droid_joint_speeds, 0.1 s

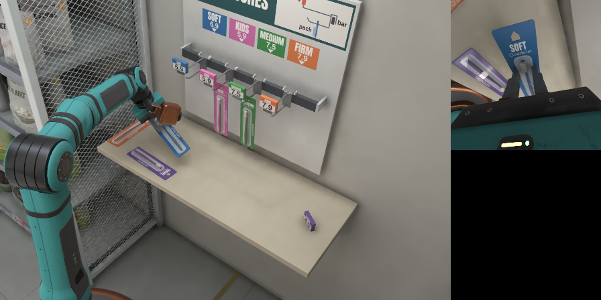R joints -44 1 106 156 -62 -33, 580 386 112, 40 -11 -91, 91 -4 41, 25. Camera -11 -777 1111, 46 60 -65, 82 -58 4

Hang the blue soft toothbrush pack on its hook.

[-0.01, -0.21, 0.20, -0.26, 0.43, 0.71, 0.80]
